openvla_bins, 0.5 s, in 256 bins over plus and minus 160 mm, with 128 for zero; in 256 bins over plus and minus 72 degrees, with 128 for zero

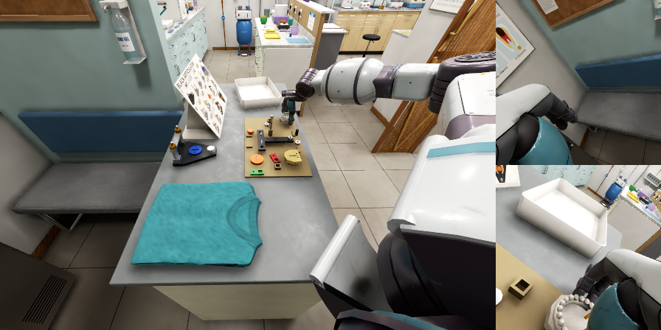R 212 -253 990, 1 70 72, -11 -71 69, 68, tips 21 13 153, 34 102 155, 9 101 154. L -562 -75 219, 0 70 72, 73 49 -48, 119, tips 22 14 152, 30 -130 154, 6 -130 154. Base. Head -47 45. Camera 569, 0 -70 -71

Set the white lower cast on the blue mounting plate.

126 129 122 128 151 153 114 128 128 128 128 128 128 128 128 128 128 128 128 128 128 128 255 128 128 128 128 128 128 128 128 128 128 128 128 128 128
